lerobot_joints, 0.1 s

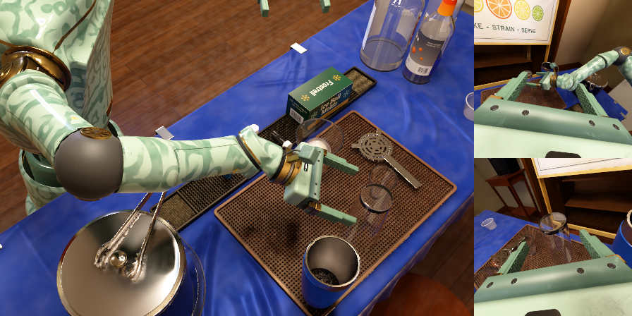R joints -38 133 34 105 31 -52 -51, 731 -341 143, 91 -12 -39, -14 -99 -1, 100. L joints 142 18 -108 80 -11 32 -67, 610 -112 381, 16 -95 -28, -99 -17 1, 96. Torso joints 145. Camera 544 -777 840, -3 59 -81, 100 6 0
{"right_j1.pos": -37.8, "right_j2.pos": 133.2, "right_j3.pos": 34.5, "right_j4.pos": 104.5, "right_j5.pos": 30.5, "right_j6.pos": -51.8, "right_j7.pos": -51.4, "right_grip.pos": 91, "left_j1.pos": 142.0, "left_j2.pos": 18.2, "left_j3.pos": -108.4, "left_j4.pos": 80.3, "left_j5.pos": -10.9, "left_j6.pos": 32.1, "left_j7.pos": -66.9, "left_grip.pos": 87, "t1.pos": 144.6}

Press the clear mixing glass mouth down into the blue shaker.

{"right_j1.pos": -43.6, "right_j2.pos": 137.0, "right_j3.pos": 36.5, "right_j4.pos": 104.1, "right_j5.pos": 35.1, "right_j6.pos": -64.6, "right_j7.pos": -42.3, "right_grip.pos": 91, "left_j1.pos": 142.0, "left_j2.pos": 18.1, "left_j3.pos": -108.4, "left_j4.pos": 80.4, "left_j5.pos": -10.9, "left_j6.pos": 32.1, "left_j7.pos": -66.8, "left_grip.pos": 87, "t1.pos": 144.6}
